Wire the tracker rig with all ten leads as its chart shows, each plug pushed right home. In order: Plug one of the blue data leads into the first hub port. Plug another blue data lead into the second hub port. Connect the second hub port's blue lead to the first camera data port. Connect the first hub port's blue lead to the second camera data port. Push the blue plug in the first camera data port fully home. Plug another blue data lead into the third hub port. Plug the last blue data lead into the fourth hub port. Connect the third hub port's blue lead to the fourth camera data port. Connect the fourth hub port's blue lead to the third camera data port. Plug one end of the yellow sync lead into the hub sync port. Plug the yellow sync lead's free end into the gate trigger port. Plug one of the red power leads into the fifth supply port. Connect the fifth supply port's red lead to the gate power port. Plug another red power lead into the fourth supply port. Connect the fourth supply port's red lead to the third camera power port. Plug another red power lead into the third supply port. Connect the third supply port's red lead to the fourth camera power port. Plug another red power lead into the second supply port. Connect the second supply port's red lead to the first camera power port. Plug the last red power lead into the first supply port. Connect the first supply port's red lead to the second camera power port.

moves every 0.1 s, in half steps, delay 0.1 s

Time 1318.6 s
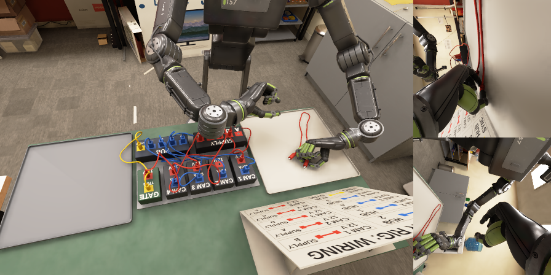C555 R555597349594534500510471595013t515527624i515567625m506543574r490541566l478539559e471584387 L596651328456561434583500444001t517465607i518440609m507457574r490460566l479461560e641597415

Lt501496497i501506496m500500497r500500497l500500497
Lt501495497l501500497
Lt501496499i501504499m500500497r500500497l501500497
Lt500498499i500503499m500500497r500500497l501500497
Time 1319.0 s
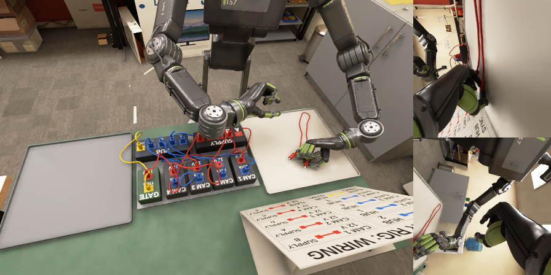C555 R555597348594534500510471595013t515527624i515567625m506543574r490541566l478539559e471584387 L596651328456561434583500444001t517465606i518441607m507457571r491460564l479461557e641597415

Lm500500497
Lm500500497r499499498l500499498
Lm500499498
hold
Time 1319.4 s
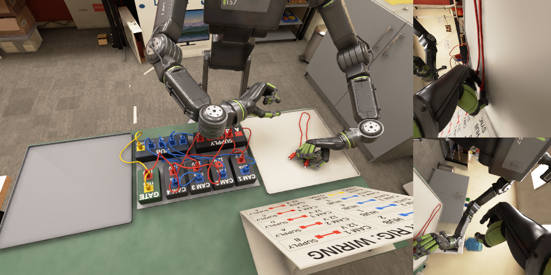C555 R555597349594534500510471595013t515527624i515567625m506543574r490541566l478539559e471584387 L596651328456561434583500444001t517466606i518441608m507457567r490460560l479460554e641597415

Lt501496498i501504498m500499499r500499499l500499499
Lt501495498i501505498m500499498r500499498l500499498
Lm500500497
Lm500500497r500499498l500499498
Lr500499498
hold
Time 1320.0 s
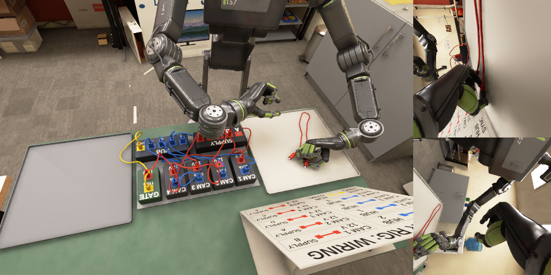C555 R555597349594534500510471595013t515527624i515567625m506543574r490541566l478539559e471584387 L596651328456561434583500444002t518465606i518442608m507456563r490458557l478458551e641597415

hold
Lt501492497i501507497r500499499
Lt501492496i501508496
Lm500499500
Lt501491495i502509495
L498496501t501491496i502509496
L498494501t501490495i502510495
L498490501t501492496i501509496
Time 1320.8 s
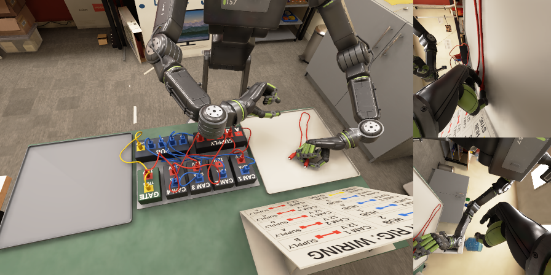C555 R555597349594534500510471595013t515527624i515567625m506543574r490541566l478539559e471584387 L596651328456561434583500444002t517465606i519442608m507455563r490457556l478458551e641597415

L497484502
L498478504
L499474503t501491496
L498476501
